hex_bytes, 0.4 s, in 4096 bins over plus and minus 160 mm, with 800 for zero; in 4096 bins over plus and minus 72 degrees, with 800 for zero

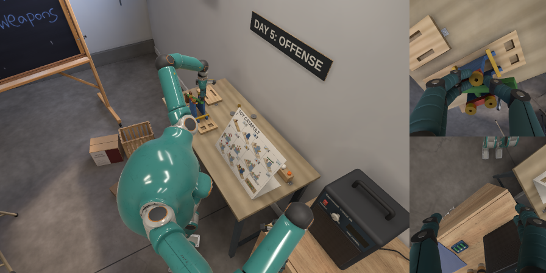R 247 865 276, 0 100 0, 12 0 99, 126, tips 0 -75 146, 12 74 147, -12 74 147. L -18 1024 1254, 0 100 4, -5 3 -100, 17, tips 0 17 145, 12 -18 146, -12 -17 146. Base. Camera 1204, 0 75 66, 100 1 0

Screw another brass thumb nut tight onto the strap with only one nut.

8008008008008008000008008008008008008008008008008017FD7FE7FF7F7700D8B80087382480077F8258007A781A800800800
